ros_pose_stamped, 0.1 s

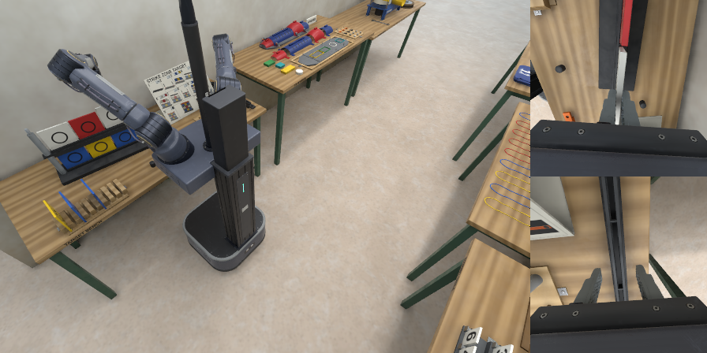R 503 -596 815, 0 0 -100, -1 -100 0, 50. L 549 192 1023, 1 0 -100, 99 -17 1, 7. Base. Camera -808 525 1825, 42 -49 -76, -75 -66 2
right_pose: {position: {x: 0.5032, y: -0.5957, z: 0.8153}, orientation: {x: 1.000, y: -0.003, z: -0.002, w: 0.002}}
right_gripper: {position: 0.0502}
left_pose: {position: {x: 0.5487, y: 0.1916, z: 1.0230}, orientation: {x: 0.764, y: 0.645, z: 0.002, w: 0.002}}
left_gripper: {position: 0.0072}
base: {forward: 0.0000, left: 0.0000, turn_left: 0.000}

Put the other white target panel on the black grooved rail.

right_pose: {position: {x: 0.5030, y: -0.5956, z: 0.8155}, orientation: {x: 1.000, y: -0.003, z: -0.002, w: 0.002}}
left_pose: {position: {x: 0.5496, y: 0.1915, z: 1.0196}, orientation: {x: 0.764, y: 0.645, z: 0.003, w: 0.003}}
left_gripper: {position: 0.0002}
